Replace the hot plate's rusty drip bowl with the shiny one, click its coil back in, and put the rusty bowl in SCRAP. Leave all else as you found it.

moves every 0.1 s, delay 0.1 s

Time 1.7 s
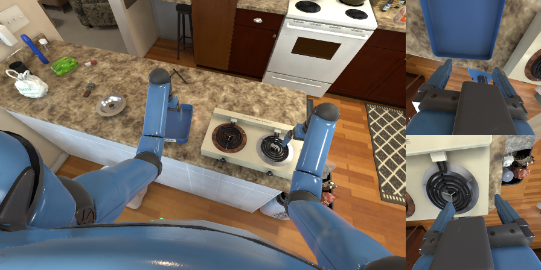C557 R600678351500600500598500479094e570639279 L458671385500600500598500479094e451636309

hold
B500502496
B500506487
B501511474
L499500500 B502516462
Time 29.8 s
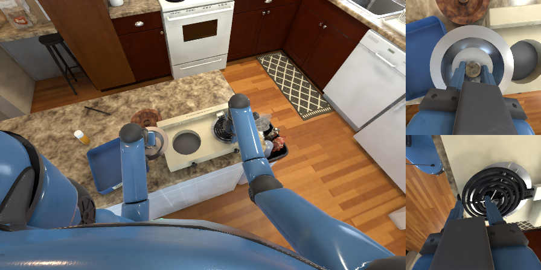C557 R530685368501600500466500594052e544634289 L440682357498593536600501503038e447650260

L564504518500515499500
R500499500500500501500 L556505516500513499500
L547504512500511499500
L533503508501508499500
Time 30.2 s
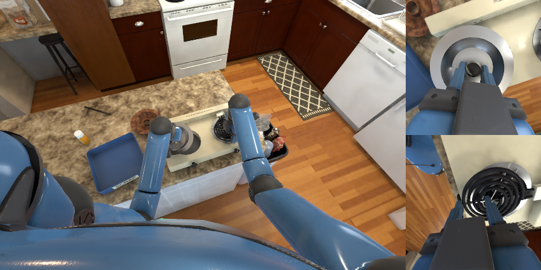C557 R530685368500600500466500594052e544634289 L467683364506594535598501481038e448650268

L519502505501505499500
L508501502
hold
hold
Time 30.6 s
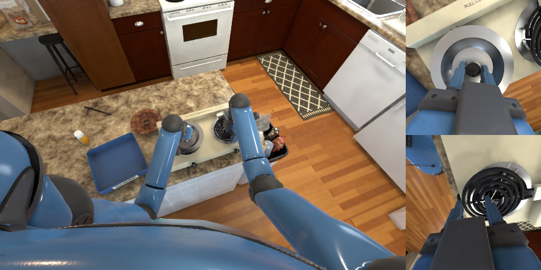C557 R530685368500600500466500594052e544634289 L476685367510593535596500473038e450650272

hold
L501509500
L501518500
L500525499
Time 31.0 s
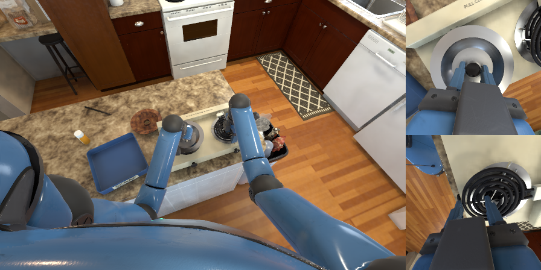C557 R530685368500600500466500594052e544634289 L477686367510593535596500473038e450650272

L500527498
L500521498
L500513499500500500522
L500506500
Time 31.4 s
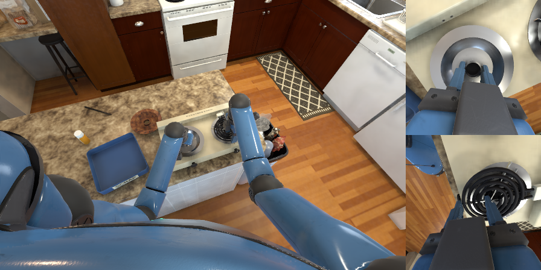C557 R530685368500600500466500594052e544634289 L477697367510593535596500473038e449650270

L500502500
hold
L500501499
hold
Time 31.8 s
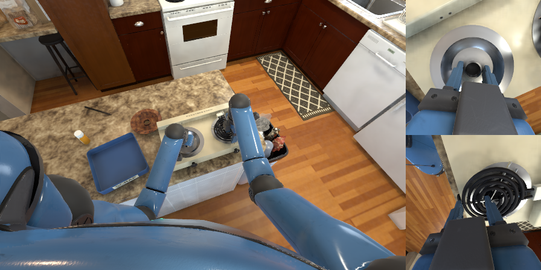C557 R530685368500600500466500594052e544634290 L477699367510593535596500473053e449650270

hold
L500499500
hold
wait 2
L500492500
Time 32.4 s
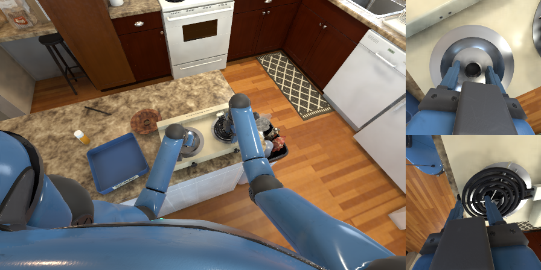C557 R530685368500600500466500594052e544634289 L477699367510593535596500473060e449650270

R499499499 L499484500500500500460
R494499498 L495477501498498501460
R486499495 L487474503497495501460
R473499491 L470479509495491501500
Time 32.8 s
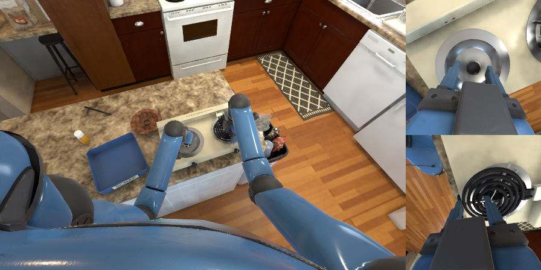C557 R529685367500600500466500594052e543634289 L476693367509594534597500474060e450650271

R460499487 L455488514494489501460
R449499483 L449497516494489501460
R443499481 L451505515493489501471
R444500481 L462512512494491501500
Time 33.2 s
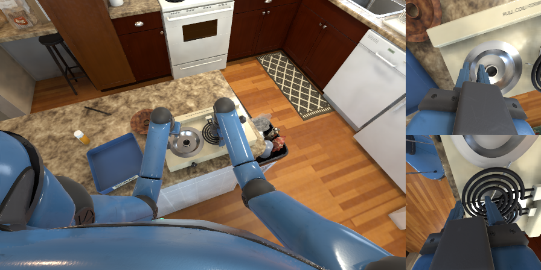C557 R513685362500600500466500594052e537635286 L459687372503596527599500489014e449649279

R448501483501501501500 L476517507496493501500
R456502485 L489515503
R465504487 L498510500500498500500
R475509490 L501505499
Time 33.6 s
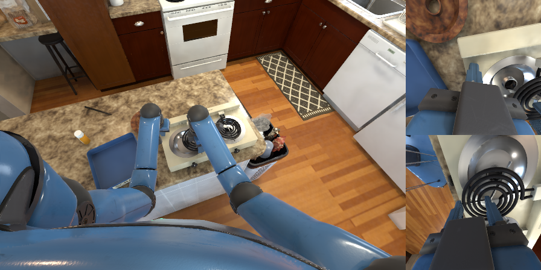C557 R491686354500600500467500594052e528634284 L447693376500598521600500499000e447647285

R483512494
R491510497
R497507500
R500504500500500500500
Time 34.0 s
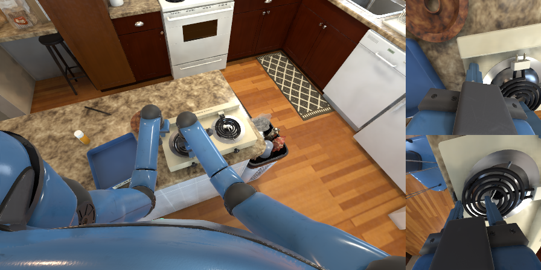C557 R482691351500600500467500594052e524633283 L447694376500598521600500500000e447647285

hold
hold
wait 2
R499499503
R498499505
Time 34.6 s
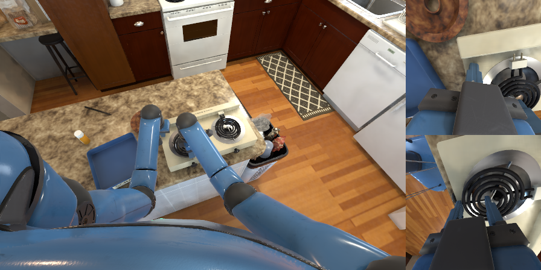C557 R482692351500600500467500594052e524633283 L447694376500598521600500500000e447647285

R497499507 L500501500
R497500507
R497499508 L500504500
R497499509 L500507500
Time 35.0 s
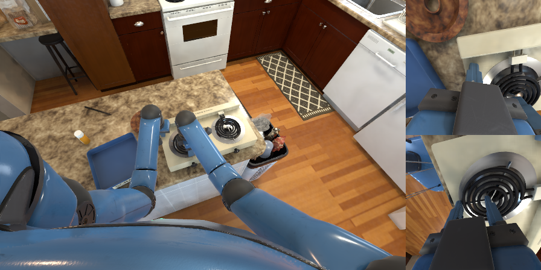C557 R481692354500600500467500594052e523631286 L447694376500598521600500500000e447647285

R496499511 L500510500
R495499512 L500512500
R495500512 L500513500
R495500515
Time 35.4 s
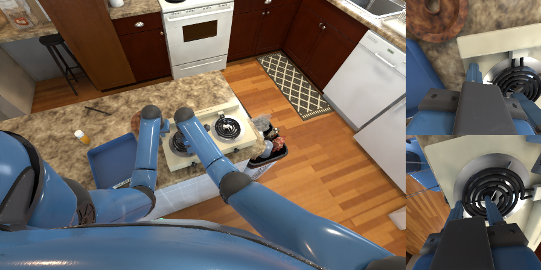C557 R479692358500600499467501594052e520627291 L447695378500598522600500500000e447647286

R495500515
R495499513
R497499509 L501509500
R498499505 L500506500
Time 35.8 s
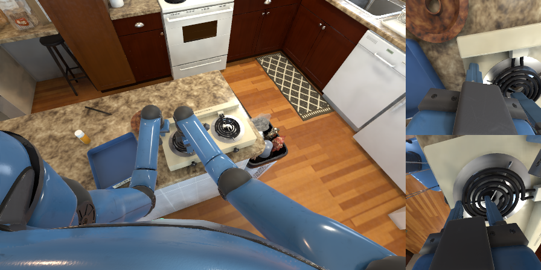C557 R479692359501600498467502594052e519626294 L446695379500597523600500500000e446647287

R500499501 L500503500
R501499498 L500501500499500500500
R501499497
hold
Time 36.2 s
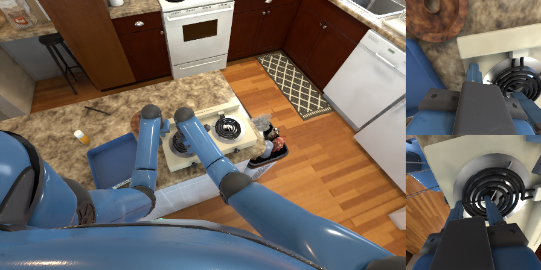C557 R480692357500600499467501594052e521628289 L447694376500598520600500500000e447647284

hold
R500497500 L500489500
R499496502501500500516 L500479500
R499496503 L500483500
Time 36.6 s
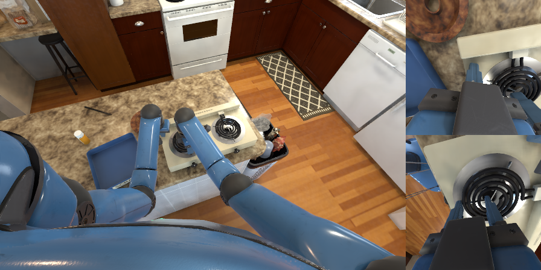C557 R480692356500600499467501594052e522628288 L447693376500598520600500500000e447647285

hold
L500500500
hold
hold
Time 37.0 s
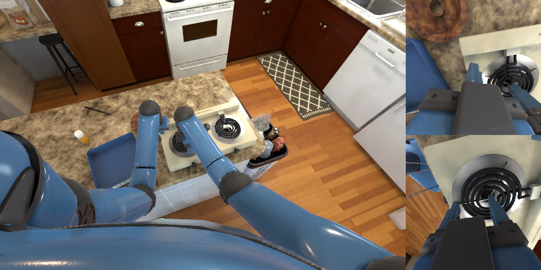C557 R479691358500600500467500594068e521628290 L447689376500598521600500500000e447647286

R500499499 L500498500500500500540
R500493499 L499490500500500500540
R502485499 L497483502500499500540
R507474498 L490481511500498500540
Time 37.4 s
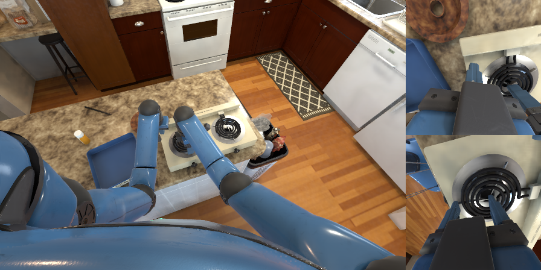C557 R479690358500600500467500594068e521628289 L447687376500598521600500500000e447647286

R513466497 L480483521500497500540
R521467496 L471488531500495500540
R527473496 L463494537500494500535
R523482497 L460500540500494500500
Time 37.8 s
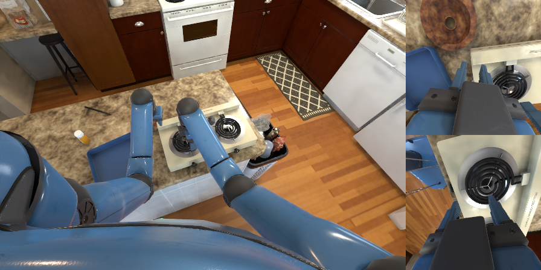C557 R485677357500600501467499594068e524631288 L439680385499598521600500505039e445643296

R515490497 L461506540500494500500
R507496498 L465516535500494501500
L472526528501495501500
R500500499 L482531518501496500500
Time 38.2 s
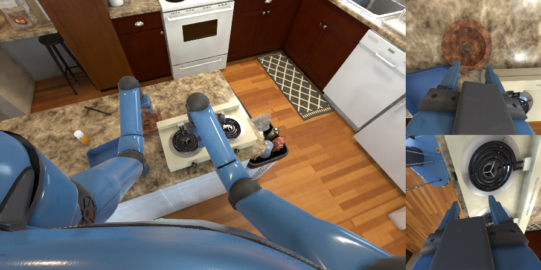C557 R492671355500600500467499594068e528633286 L422683402497598520599500514059e438634312

L491530509501496500500
L497523503
L500515500501499501500
hold
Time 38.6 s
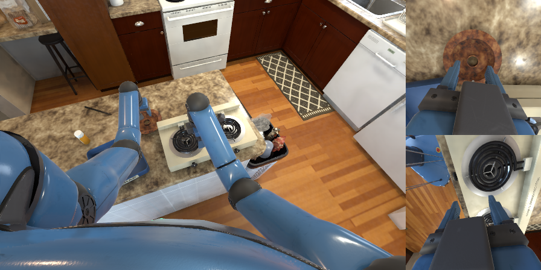C557 R492671355500600500467500594068e528633286 L417696407496598520598500519059e435630318

hold
L500500500
hold
L500501500
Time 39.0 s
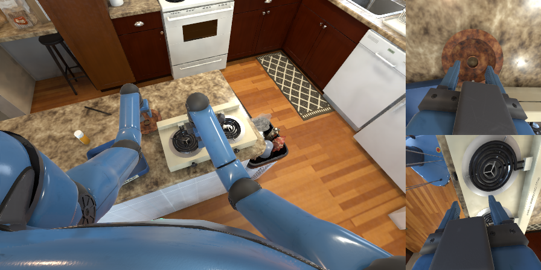C557 R492671355500600500467500594068e528633286 L417697407496598520598500520059e435630318

L500507500
L500515500
L500525500
L500530500500499500500
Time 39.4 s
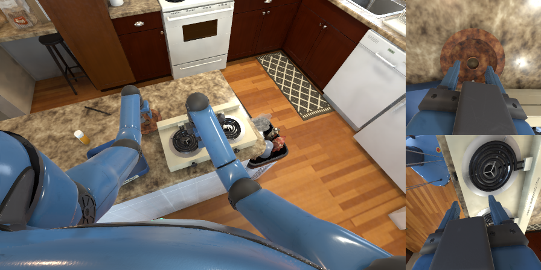C557 R492671355500600500467500594068e528633286 L416701407496598521598500520059e435629318

L500524500
L500514501500500500460
L501507500500500500460
L501502499500500500460
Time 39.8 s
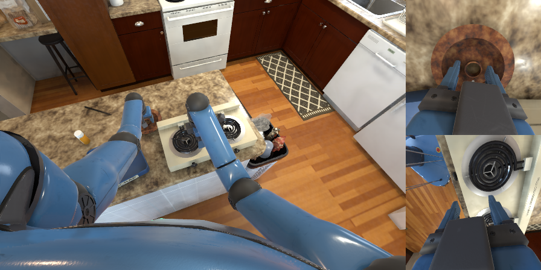C557 R492671355500600500467500594068e528633286 L416711408495598520598500521059e434625322

hold
L500500499500500500460
L500500500500500500490
L500500500500500500490
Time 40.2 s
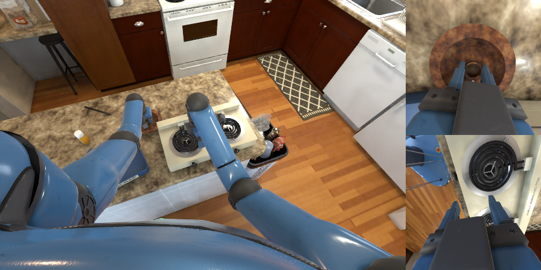C557 R492671355500600500467500594068e528633286 L417712408495598520598500521039e434625323

L500500500500500500490
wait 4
L500494500
L500486500
L500476500
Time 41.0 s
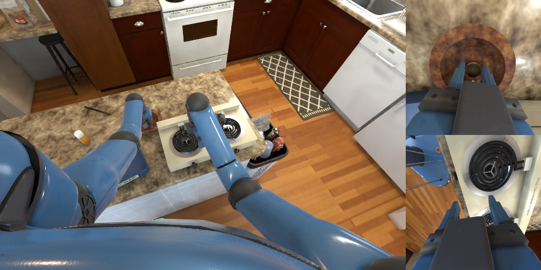C557 R492671355500600500467500594068e528633286 L417711408495598520598500521038e434626322

L499469498
L497472493500499500500
L494479485500497500500
L488486471500494500500
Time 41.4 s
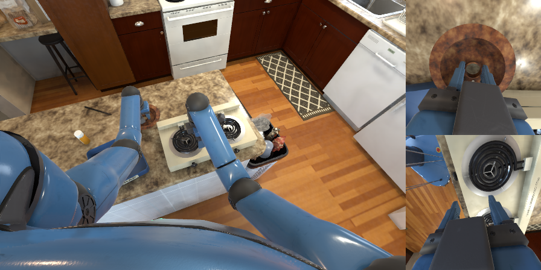C557 R492671355500600500467500594068e528633286 L416700406495598520598500521038e435630317

L482491458500492500500
L479496449500491500500
L477498444500490500500
L476500442499490500500
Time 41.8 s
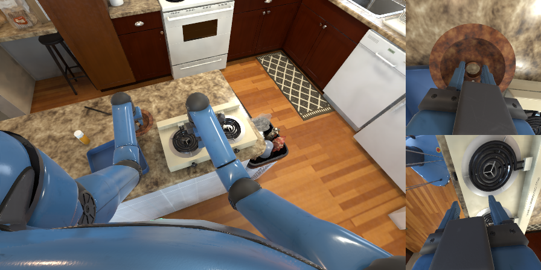C557 R492671355500600500467500594068e528633286 L409695390493598520595500532038e436640301

L476502442499490500500
L477502443499490500500
L478502446500491500500
L481502454500492500500
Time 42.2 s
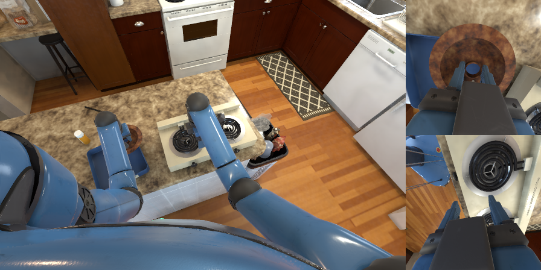C557 R492671355500600500467500594068e528633287 L399695365491598519589500546038e438648281

L484501463499493500500
L489501475499496500500
L494501485500498500500
L497500493
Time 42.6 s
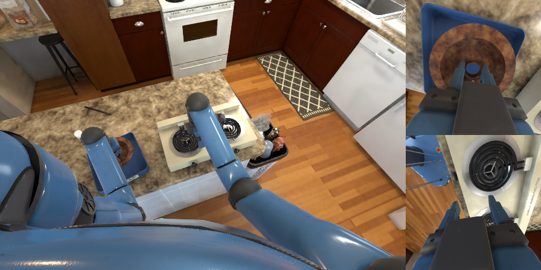C557 R492671355500600500467500594068e528633287 L392696348489598518584499554038e441650271

L499500498
hold
hold
L500505500
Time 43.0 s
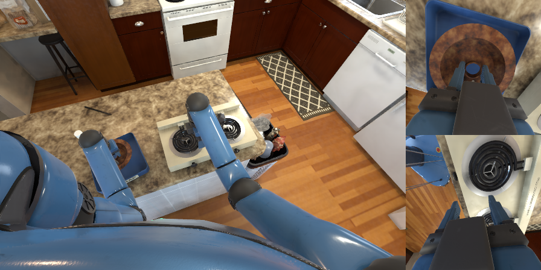C557 R492671355500600500467500594068e528633286 L391696346489598518584499554038e441650270

L500512500
L500520500500499501500
L500525500
L500524499500500500500
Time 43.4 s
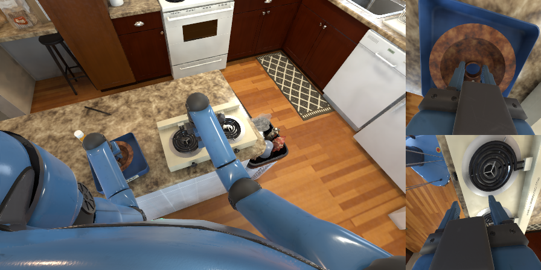C557 R492671355500600500467500594068e528633286 L391703346488598517583500555038e442650269

L500520499
L500513500
L500507500500500500521
L500503500
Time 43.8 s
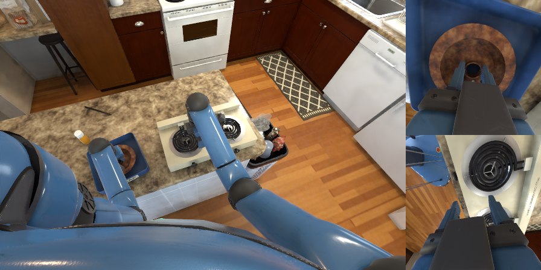C557 R492671355500600500467500594068e528633286 L391711346489598517583500555038e442650269

L501502499
hold
hold
hold
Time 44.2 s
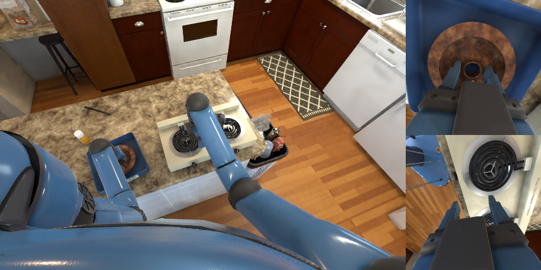C557 R492671355500600500467500594068e528633286 L391711346489598517583500555060e442650269

hold
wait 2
L500495500
L500487500
L500475500
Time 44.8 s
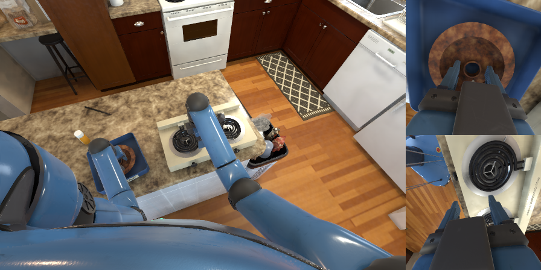C557 R492671355500600500467500594068e528633286 L392710346489598517583500555059e442650269

L501465498
L504457493
L508454489
L509459487
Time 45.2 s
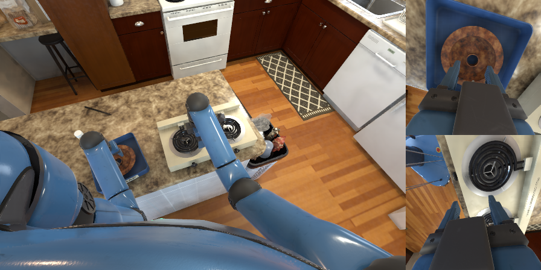C557 R492671355500600500467500594068e528633286 L393694344488598517583500555059e442650268

L508468487
L506479490
L504488494
L502495498
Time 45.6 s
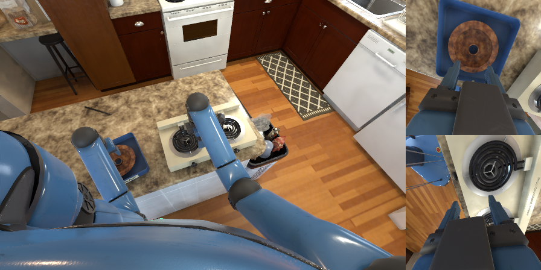C557 R492671355500600500467500594068e528633287 L396681339488598518583500555059e444650266

hold
L500499500
hold
hold
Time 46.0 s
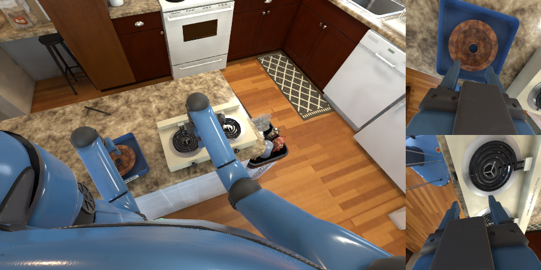C557 R492671355500600500467500594068e528633286 L396680339489598517583500555059e444650266

hold
hold
hold
hold
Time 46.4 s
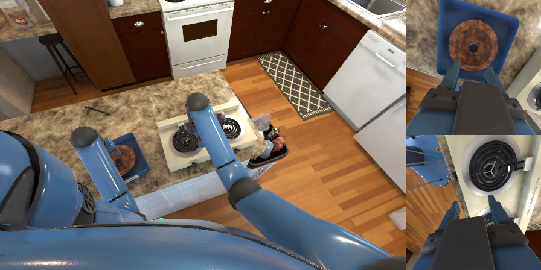C557 R492671355500600500467500594068e528633286 L396680339489598517583500555059e444650266

hold
hold
hold
hold
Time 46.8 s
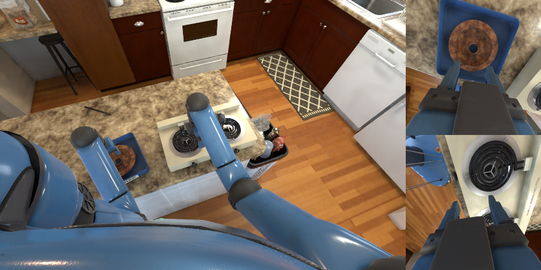C557 R492671355500600500467500594068e528633286 L396680339489598517583500555059e444650266

done
